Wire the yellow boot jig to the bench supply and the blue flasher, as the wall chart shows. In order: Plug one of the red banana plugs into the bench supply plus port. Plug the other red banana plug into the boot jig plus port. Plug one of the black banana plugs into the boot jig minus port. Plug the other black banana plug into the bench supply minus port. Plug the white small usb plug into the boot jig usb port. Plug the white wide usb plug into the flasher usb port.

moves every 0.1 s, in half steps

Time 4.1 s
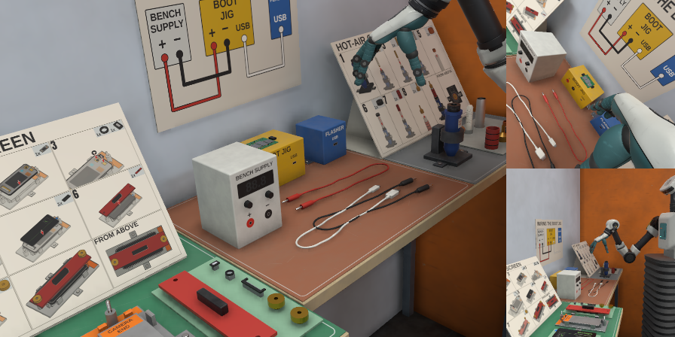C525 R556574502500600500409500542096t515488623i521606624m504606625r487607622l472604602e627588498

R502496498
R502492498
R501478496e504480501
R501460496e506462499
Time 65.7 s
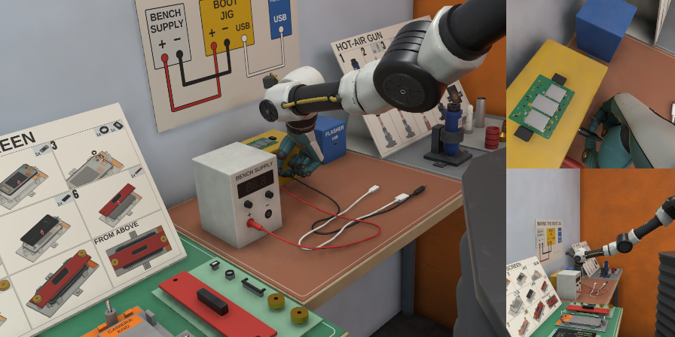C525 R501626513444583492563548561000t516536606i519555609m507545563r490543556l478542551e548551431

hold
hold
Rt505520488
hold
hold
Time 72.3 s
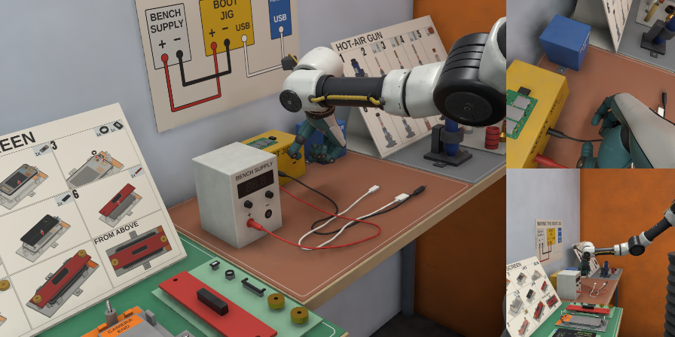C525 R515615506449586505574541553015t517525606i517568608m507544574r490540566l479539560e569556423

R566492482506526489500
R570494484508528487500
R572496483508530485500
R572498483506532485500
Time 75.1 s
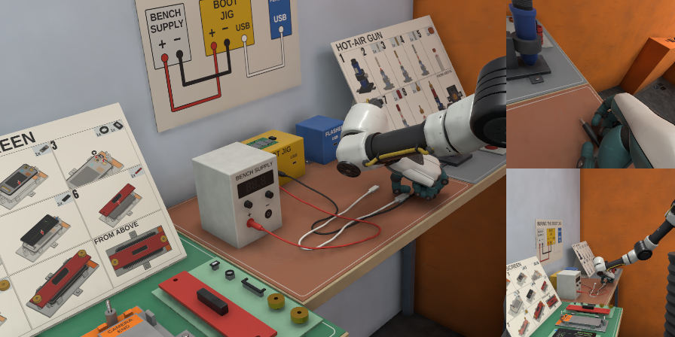C525 R570635498507594533598499481015t517525606i517568608m507544574r490540566l479539560e576563419

hold
hold
Rt500505501i500495500
hold
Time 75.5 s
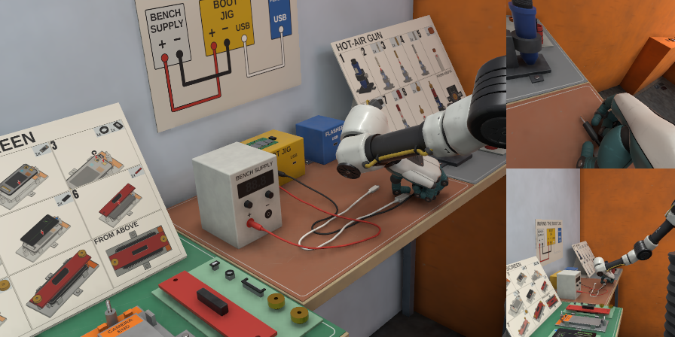C525 R570635498507594534598500481014t518526606i517567608m507544574r490540566l479539560e576563419

Ri500495500
Ri501495500
Ri501495500
Rt500502500i501495500
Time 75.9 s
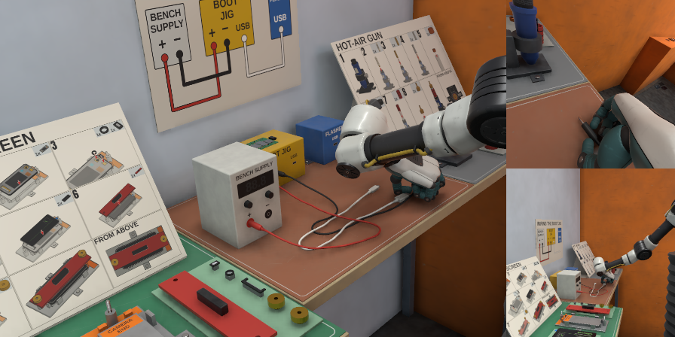C525 R570635498507594534598500481007t518530606i518561608m507544574r490540566l479539560e576563419

Rt499503500i500495500
Rt499504500i500495500
Rt499501499i500499499
Rt500503498i501497497m500500499r500501499l500500499
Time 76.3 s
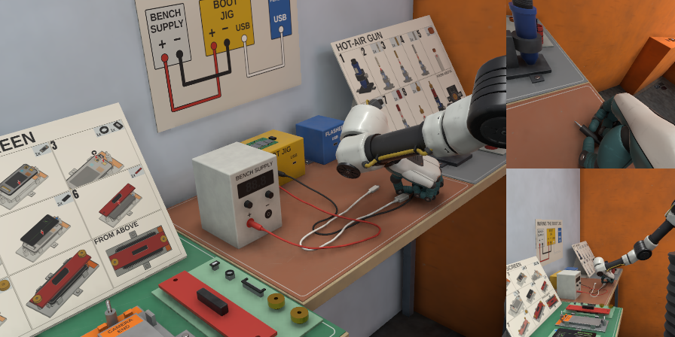C525 R570635498507594534598500481003t518532606i518556608m507544574r490540566l479539560e576563419

R501500496t500507497i501494496m500500497r500500497l501500497
Rt500508497i501493496
Rt500508498i501492497m500500497r500500497
Ri502492497m500500497r500500497l501501497
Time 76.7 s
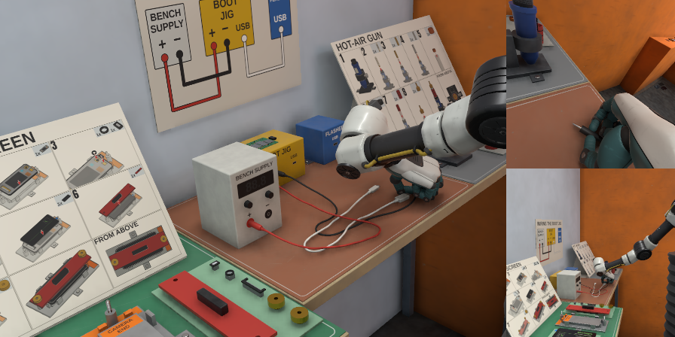C525 R570636498507594533598499481000t518535605i519556607m507544571r490540563l479539557e575563419

Rm500500497
Rt501508497i502491496m500500497r500500497
Rm500500497r500500497l500500498
hold
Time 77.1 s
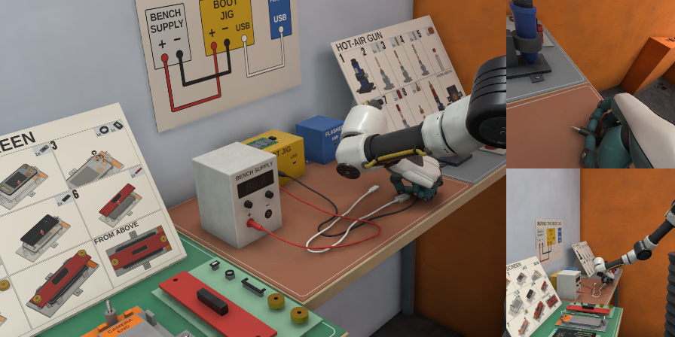C525 R570636498507594533598499481000t518535605i521555608m507544567r490540560l479540554e575563419

R501494496t502512494i501487492m500500497r500501498l500500498
R501488496t502514493i501486490m500500497l500501498
R502480498t503515492i502485490m500501498r499501499
R502472498t502511495i502489494m500501498r499501498
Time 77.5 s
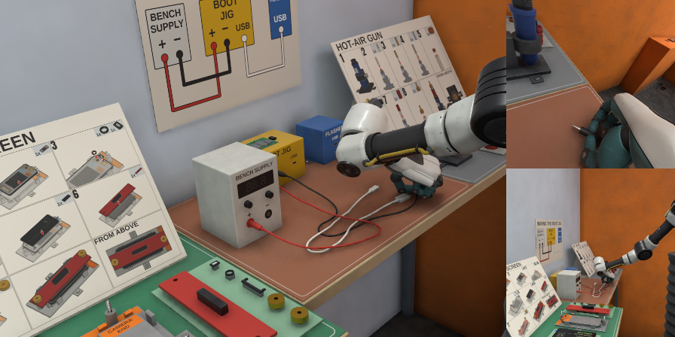C525 R570634498507594533598499481000t517535606i519554608m507544564r490541558l479541552e577563419

R502464498t502507497i501493496l500501499
R501458496i501493496r500501499
R500452498t502507497r500502499
R500450498
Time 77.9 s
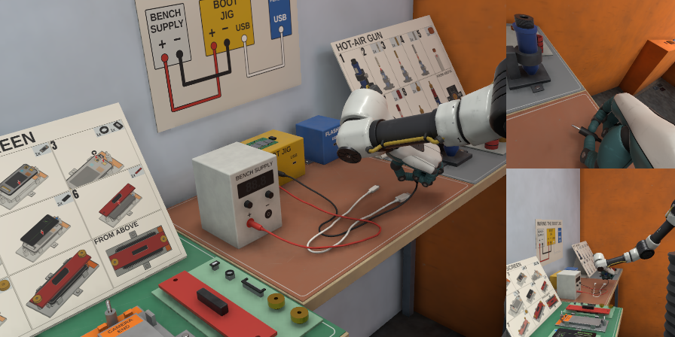C525 R570627498507594534598499481000t518535606i519555608m507545562r490542556l478542551e584562420

R502458498
hold
R499492496
hold
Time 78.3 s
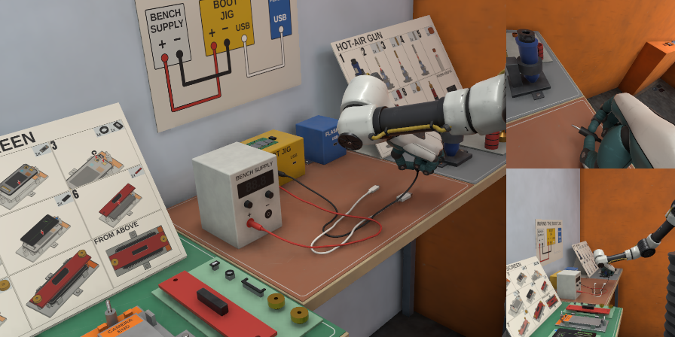C525 R570622498507594534598499481000t518535606i519554608m507545562r490543556l478542551e588560422

hold
R486482490501494504500
R471470478501486506500
R454466464501476508500
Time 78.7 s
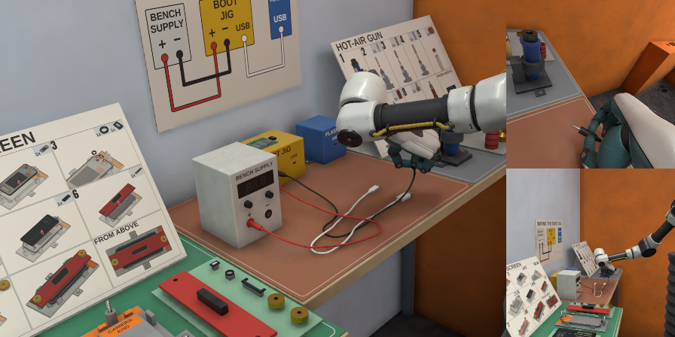C525 R567619496504594534599501486000t518535606i519554608m507545562r490543556l478542551e591560422

R441474454499472508500t502509496i502491495
R430484450499470508500t502510495i502490493
R426492448499468510500t502512494i502488492
R424498449497468510500t502508497i500492495
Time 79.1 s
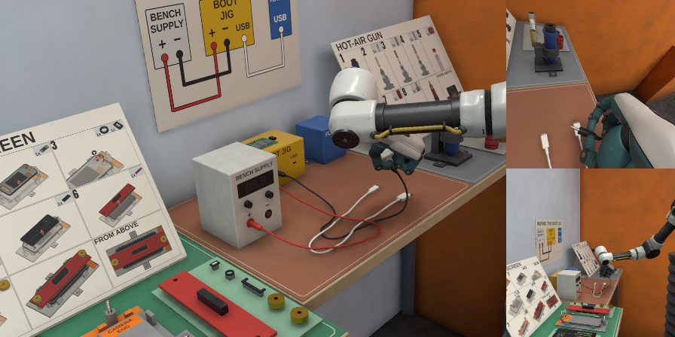C525 R553616486490594533599508507000t518535606i522554608m507545562r490543556l478542551e595563418

R426500448497468510500t502507497
R424500449497468510500
R426500448497468508500i501493496
R424500449495468509500
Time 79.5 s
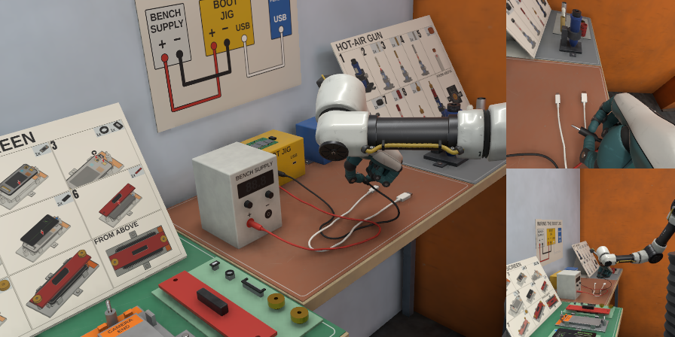C525 R537616476477593528594515529000t518535606i519554608m507545562r490543556l478542551e592570411

R422502449495468509500
R424500450496468511500
R424500449496468511500
R424502450495468509500
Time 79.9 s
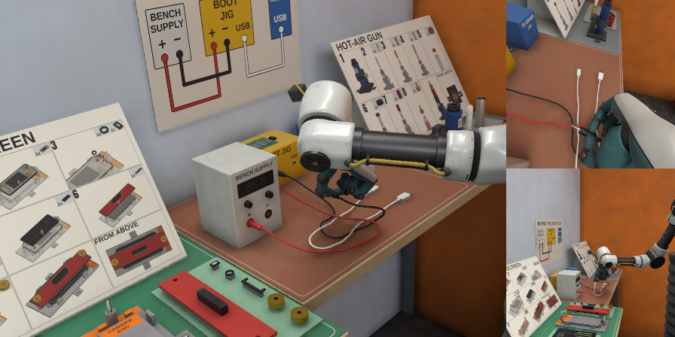C525 R521617465466592518584522549000t518535606i519554608m507545562r490543556l478542551e585575403

R423506455493468507500
R427514468493470507500
R437524485495476507500
R454530501497484505500t502508497i501492495
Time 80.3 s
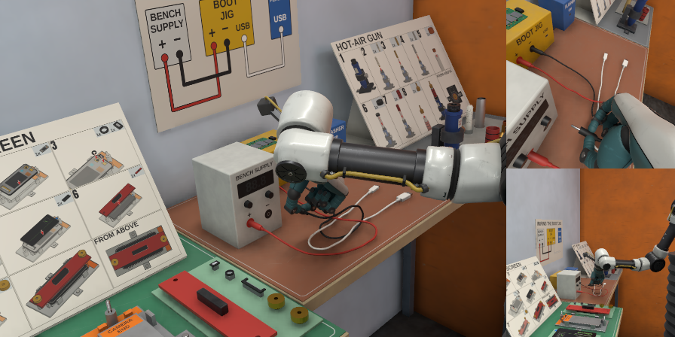C525 R506620458459591505571528564000t518535606i519554608m507545562r490543556l478542551e576577397

R469528511498492502500t502510496i502491494
R484520513t502511495i502489493
R491512509t502510495i502490494
R496504503t502509496i499491494
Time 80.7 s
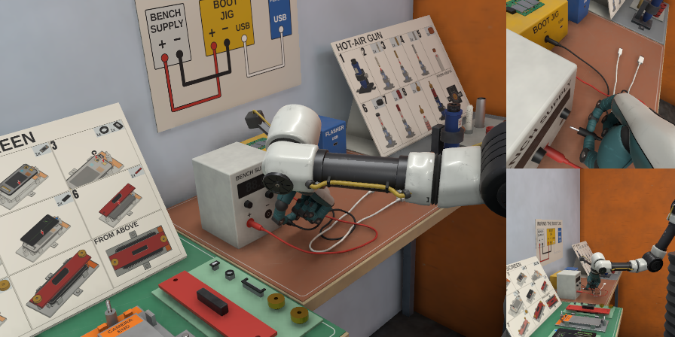C525 R501626460458591503568529567000t518535607i521554608m507545562r490543556l478542551e571577396

Rt502507497i499492495
hold
Ri502493496
hold
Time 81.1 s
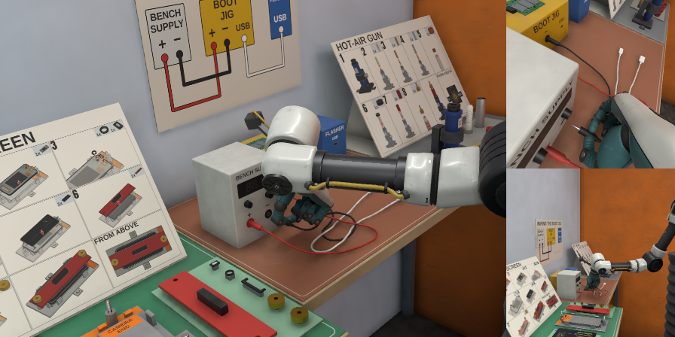C525 R501626460458591503568529567000t518535607i519554608m507545562r490543556l478542551e571577396

hold
hold
R502496500
hold
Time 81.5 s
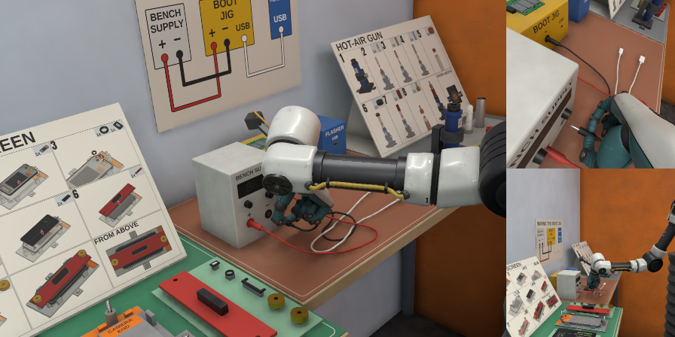C525 R501626461458591503569529567000t518535607i520554608m507545562r490543556l478542551e571577396

R500496500
hold
hold
hold
R496498503502502502500
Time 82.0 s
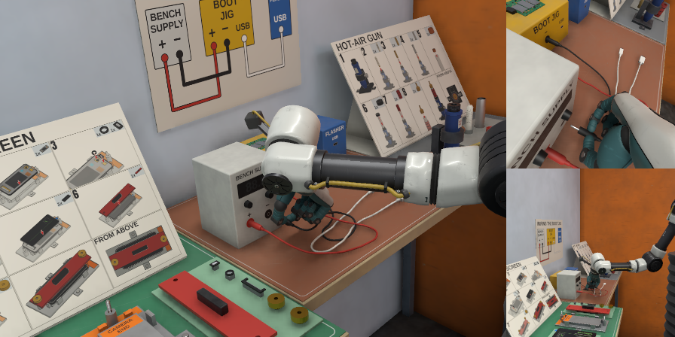C525 R501626461458591503569529567000t518535607i520554608m507545562r490543556l478542551e571576397

R493498505505506503500
R491498505
R493498505
R495496505
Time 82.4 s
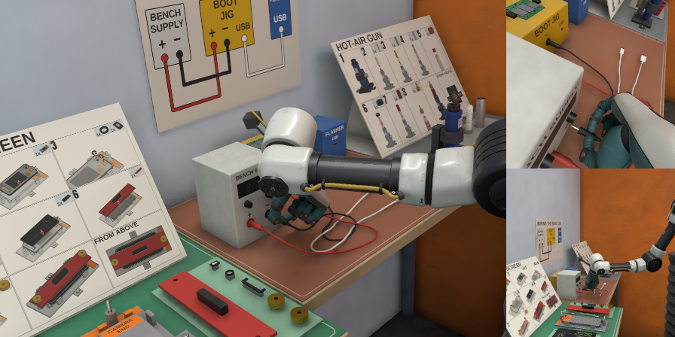C525 R499626462457590506570529565000t518535607i520554608m507545562r490543556l478542551e569576396

R495496505
R495496505
R495496505
Rt503509496i500491494
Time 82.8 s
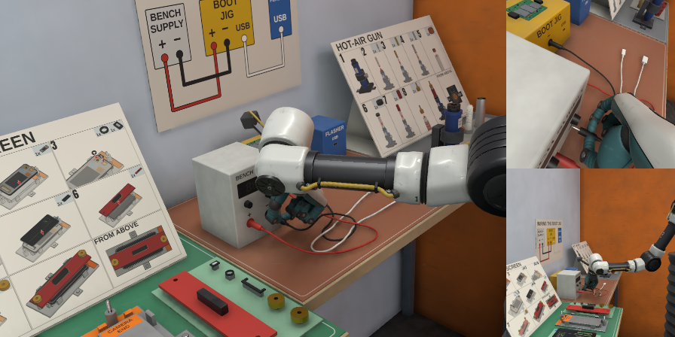C525 R498626463457590506570529565000t518535606i520554608m507545562r490543556l478542551e568575397

Rt504511495i501489493
Rt504512494i501488492
R498496502t504514493i503488492
Rt504515492i503486491
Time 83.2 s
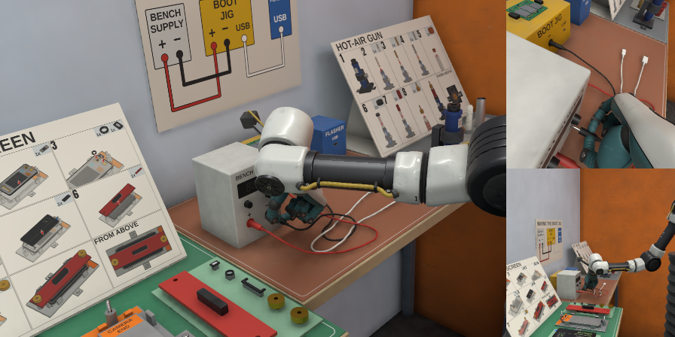C525 R498626463457590506570529565000t518535606i520554608m507545562r490543556l478542551e568575397

R500494500t504516491i503485489
R505496493500502500500i503486490
R508496489
R510498486t503514493i503487492
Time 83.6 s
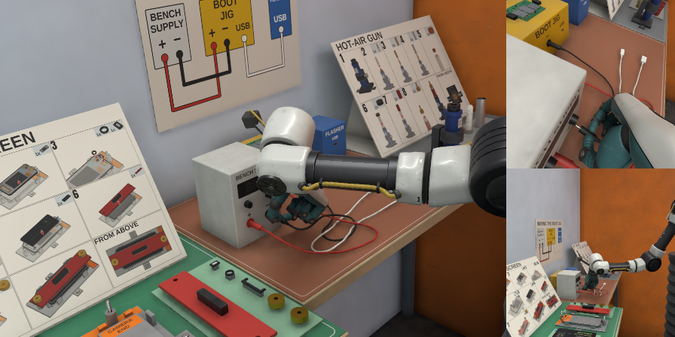C525 R499626463457590506570529565000t520535606i519554608m507545562r490543556l478542551e569576397

R510496486t502509496i502491494
R506496489t501507497i501493496
R505496491i501493495
Ri499492495
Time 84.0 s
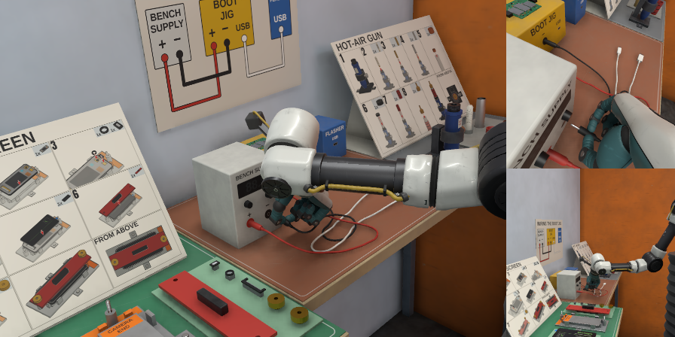C525 R501626461457590506570529565000t520535607i520554608m507545562r490543556l478542551e571577396

Ri501493495
hold
hold
R496496503497488496500
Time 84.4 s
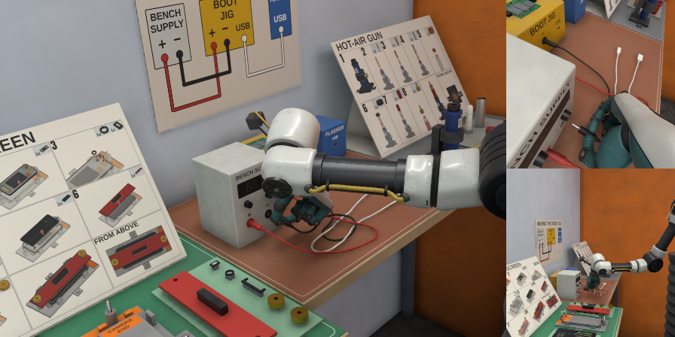C525 R501626461457590506570529565000t520535607i520554608m507545562r490543556l478542551e571577396

R493494509495480495500
R493494509497484496500
R493496507
R494496503
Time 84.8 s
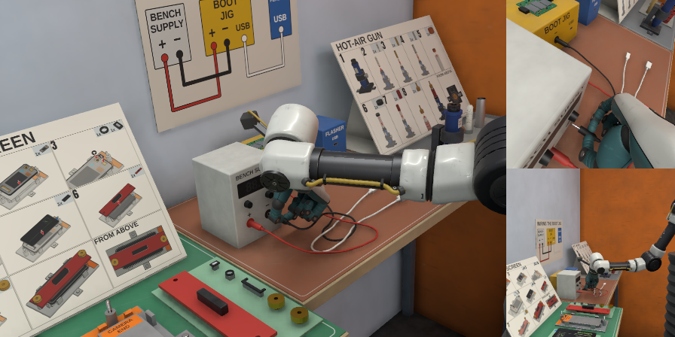C525 R499626463459591500564529571000t520535607i520554608m507545562r490543556l478542551e570576398

R494496503
R495496505
R495496505
R495496505t502508496i501492495
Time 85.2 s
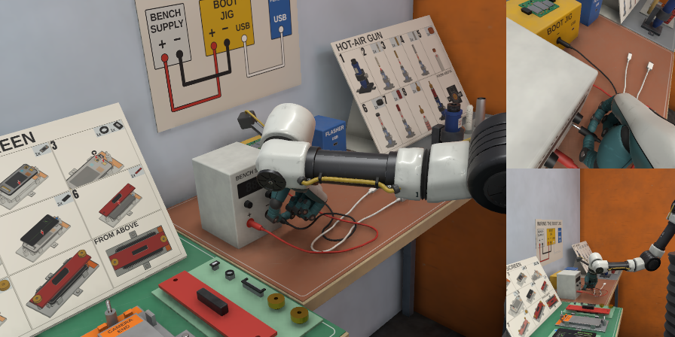C525 R499626463459591500564529571000t519535606i520555608m507545562r490543556l478542551e568575398

Rt502509496i501490494
Rt503511495i502489493
Rt503513494i502487492
Rt503514492i503487491
